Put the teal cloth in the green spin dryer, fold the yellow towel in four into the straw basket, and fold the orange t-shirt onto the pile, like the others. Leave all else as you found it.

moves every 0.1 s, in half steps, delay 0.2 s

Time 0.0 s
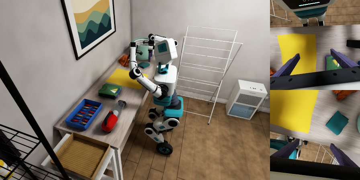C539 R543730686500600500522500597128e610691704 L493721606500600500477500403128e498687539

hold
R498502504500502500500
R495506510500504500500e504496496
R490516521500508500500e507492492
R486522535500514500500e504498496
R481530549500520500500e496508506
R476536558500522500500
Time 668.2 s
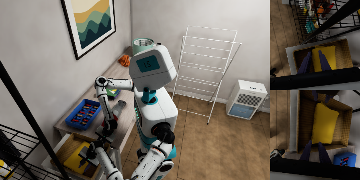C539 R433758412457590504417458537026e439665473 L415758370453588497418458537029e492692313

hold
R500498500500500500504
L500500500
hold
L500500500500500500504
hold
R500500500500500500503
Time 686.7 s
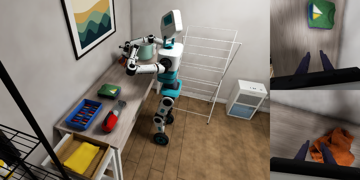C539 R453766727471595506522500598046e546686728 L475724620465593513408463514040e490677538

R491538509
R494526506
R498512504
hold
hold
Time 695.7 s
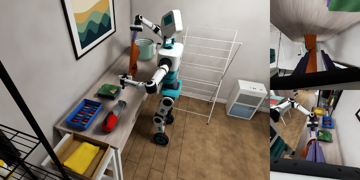C539 R492662654477567430405500531003e561658734 L477729603508531595400500509050e529690494

hold
hold
hold
hold
hold
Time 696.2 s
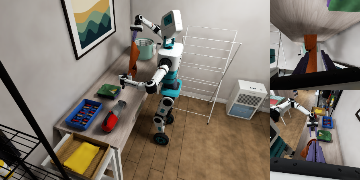C539 R492662654477567430405500531003e561658734 L477729603508531595400500509050e529690494

hold
hold
hold
hold
hold
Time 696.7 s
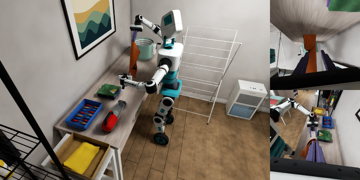C539 R492662654477567430405500531003e561658734 L477729603508531595400500509050e529690494

hold
hold
hold
hold
hold
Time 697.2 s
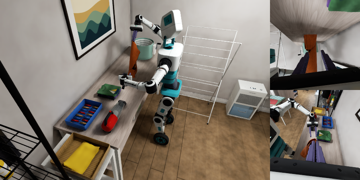C539 R492662654477567430405500531003e561658734 L477729603508531595400500509050e529690494

hold
hold
hold
hold
hold
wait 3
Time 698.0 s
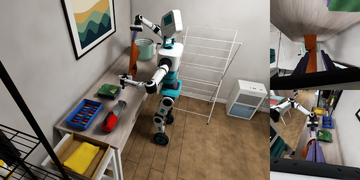C539 R492662654477567430405500531003e561658734 L477729603508531595400500509050e529690494

hold
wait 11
R500500500500498502500 L500498500
R500500500502496504500 L498496502
R500500500503492508500 L498492504
R502500498503490512500 L498488504
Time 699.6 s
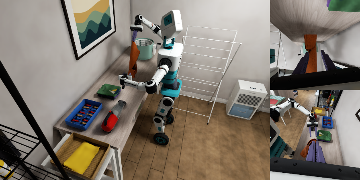C539 R492662654477567430405499531003e561658735 L477729603508531595400500509050e529690494

R502500498505488514500e504498502 L500484506
R502500498507486519500 L499480508
R502500498509484521500 L497478510500498500500
R502500498509482521500 L495478510
R502500500509482519500 L495478508
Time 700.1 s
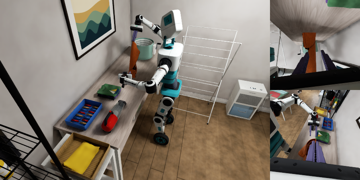C539 R492662654476568431403485520003e561659735 L477725605508531595400500508050e528689494

R502500498509484519500 L497478508
R502500498509484521500 L497476510
R504500498509482521500 L497476510500498500500
R504502500507482521500 L497478508
R502502498507484521500e506502504 L497478508
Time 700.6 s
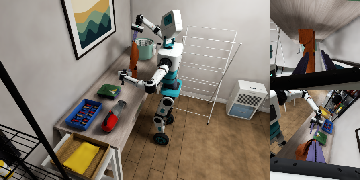C539 R493662653474569432406466502003e560660735 L476718607507531595400500508050e527689494

R502500498509484521500 L497478510
R502498498509482521500 L497478508
R502500498509482521500 L497478508
R502502498509484521500 L495478510500498500500
R502500500509484521500 L497478510
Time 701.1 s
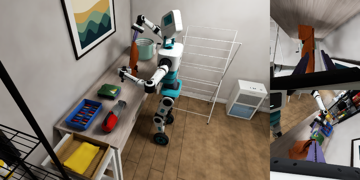C539 R494663653472569433415449484003e561661736 L475712610506531595400500507050e526689495

R502498498509482521500 L499478512
R502500498509482519500 L499478514
R502502498509484519500 L499480514
R502502500511484521500 L499480514
R502500500511484521500 L501480516
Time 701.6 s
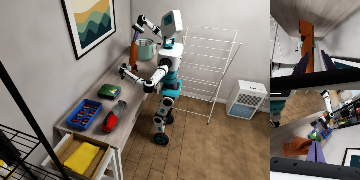C539 R494663652469569434430437467003e560662736 L474706613506531595400500506050e524690496

R502500498511484519500e504498502 L501480518
R504502498511482519500 L501480518
R504500498511482519500 L499480516
R502502498511484519500 L501480516
R502502498511484521500 L501480516
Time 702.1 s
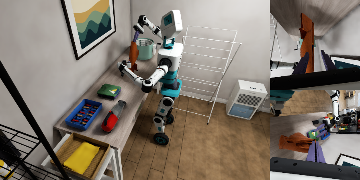C539 R495663652467569436449430450003e560663736 L475701617506531595400500506050e520690498

R502500500511484521500 L501482518
R502500500511484519500 L501480518
R502502498511482519500 L499480516e487494507
R502502498511482519500 L501480516e490490505
R502500498509484519500 L501480518
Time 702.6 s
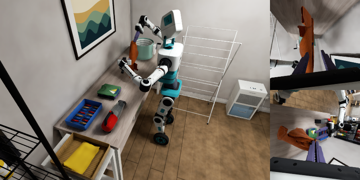C539 R495664652464569438471428437003e560664737 L475696622506531595400500506050e517690501

R502500498509484519500 L501482518
R502500500511484519500e506500504 L501482516
R502500500509486517500 L501484512
R502500498507490513500 L501488510
R502500498503492508500 L499492508
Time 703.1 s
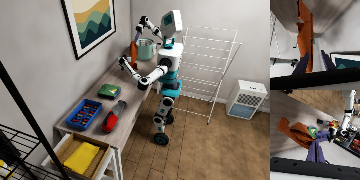C539 R496664652461569439494432427003e561665737 L475691627506531595400500506050e513688503

R500500498502494504500 L500494506
R500500500502498502500
hold
hold
hold
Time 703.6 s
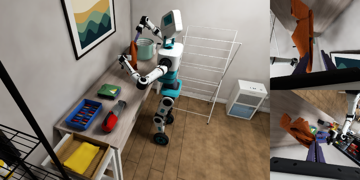C539 R496664651461568439502434425003e560665737 L475689628506531595400500506050e512688504

hold
hold
hold
hold
hold
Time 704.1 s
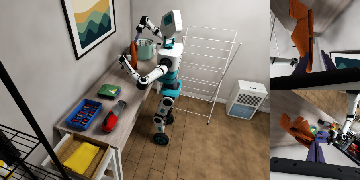C539 R496664651460569439502434425003e561665737 L475689628506531595400500506050e512688504

hold
hold
hold
hold
hold
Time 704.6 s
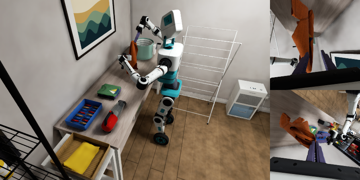C539 R496664651460569439502434425003e561665737 L475689628506531595400500506050e512688504

hold
hold
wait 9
R498500502500502500500
R498500504500504500500
R495500508500508502500 L500500502502498500500
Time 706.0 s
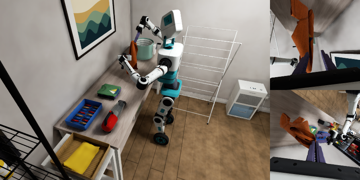C539 R496664651460569439501434425003e561665737 L475689628506531595400500506050e512688504

R491500511500512502500 L502502504
R489500515500518500500 L502502506500496500500
R485500517500522500500 L502502506500496500500
R485500519500524500500 L502502506
R483500521500524500500 L503502508502496500500
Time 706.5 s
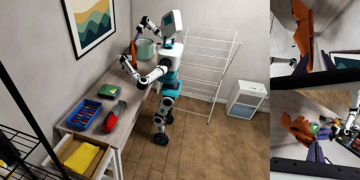C539 R493664655452568445491434426003e563664738 L475689629503530595400500503050e513688504

R483500521500526500500 L503502508
R485500521500526500500 L502502506500496500500
R484500523502526502500e514482501 L501504508500496500500
R484500523502526500500e512482501 L501502508502496500500
R484500523500526500500e508484499 L501502508502496500500
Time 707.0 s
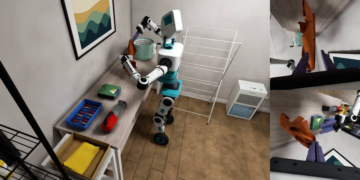C539 R489664661439568460472434430003e566661739 L476690632500529596400500500050e513688504

R485500521500524500500 L502502506
R484502523500526500500 L502502506500496500500
R484500523500526500500 L501502508
R487500521502526500500 L503502508502496500500
R486500523502526500500 L503502508502496500500
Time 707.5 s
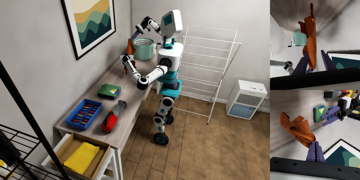C539 R484665667431568475456434439003e567657738 L476691634496529596400500496050e513688504

R486500523500526500500 L502502506500496500500
R485500521500526500500 L501502508500496500500
R484500523500526500500 L501502508502496500500
R486500523500526502500 L501502510502496500500
R488500523500526502500 L501504512
